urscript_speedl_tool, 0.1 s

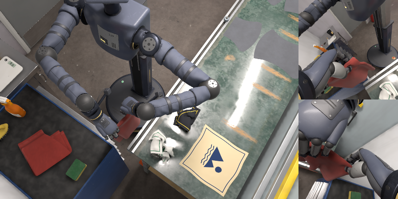R -187 1174 333, -1 100 0, 74 1 -68, 3, tips 14 42 123, 22 60 126, 4 60 126, -13 54 122, -27 53 109. L -94 1174 435, 1 100 0, 74 0 -68, 0, tips 16 -44 121, 21 -61 126, 2 -58 125, -13 -54 122, -28 -54 109. Base. Camera 1581, -1 92 38, 100 2 0

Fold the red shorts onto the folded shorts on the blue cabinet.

speedl(in_tool([0.000, 0.000, 0.000, 0.00, 0.00, 0.00]), a=5) # right
rq_move(255) # right
set_thumb([0.000, 0.000, 0.000]) # right
set_index([0.000, 0.000, 0.000]) # right
set_middle([0.000, 0.000, 0.000]) # right
set_ring([0.000, 0.000, 0.000]) # right
set_little([0.000, 0.000, 0.000]) # right
speedl(in_tool([-0.003, 0.002, 0.001, 0.00, 0.00, 0.00]), a=5) # left
rq_move(255) # left
set_thumb([0.000, 0.000, 0.000]) # left
set_index([0.000, 0.000, 0.000]) # left
set_middle([0.000, 0.000, 0.000]) # left
set_ring([0.000, 0.000, 0.000]) # left
set_little([0.000, 0.000, 0.000]) # left
set_base([0.263, 0.000, -0.04])
